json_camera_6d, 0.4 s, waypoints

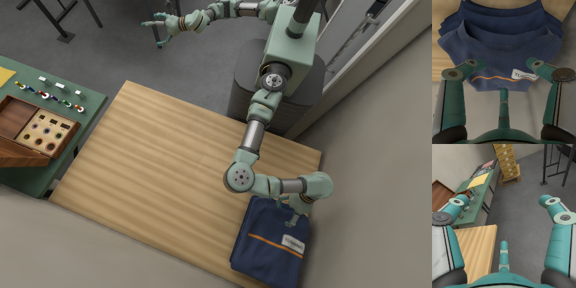R -310 -576 977, -95 -6 30, 31 -29 91, 130, tips 0 -73 147, 63 36 147, -63 37 147. L 307 296 835, -19 67 72, 96 -2 27, 74, tips 0 51 146, 37 -21 147, -36 -21 147. Base. Camera 1822, 4 -33 -94
{"right": {"position": [-0.310, -0.576, 0.977], "rotation": [-0.036, -0.955, -0.295, 0.307, -0.292, 0.906], "gripper": 0.130, "thumb": [0.000, -0.073, 0.147], "index": [0.063, 0.036, 0.147], "middle": [-0.063, 0.037, 0.147]}, "left": {"position": [0.307, 0.296, 0.835], "rotation": [-0.201, -0.742, 0.640, 0.961, -0.023, 0.275], "gripper": 0.074, "thumb": [0.000, 0.051, 0.146], "index": [0.037, -0.021, 0.147], "middle": [-0.036, -0.021, 0.147]}, "base": [0.000, 0.000, 0.000]}

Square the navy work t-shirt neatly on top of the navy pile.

{"right": {"position": [-0.310, -0.576, 0.977], "rotation": [-0.036, -0.955, -0.294, 0.306, -0.291, 0.907], "gripper": 0.130, "thumb": [0.000, -0.073, 0.147], "index": [0.063, 0.036, 0.147], "middle": [-0.063, 0.037, 0.147]}, "left": {"position": [0.310, 0.303, 0.861], "rotation": [-0.220, -0.673, 0.706, 0.950, 0.017, 0.313], "gripper": 0.049, "thumb": [0.000, 0.033, 0.147], "index": [0.026, -0.015, 0.147], "middle": [-0.026, -0.015, 0.147]}, "base": [0.000, 0.000, 0.000]}
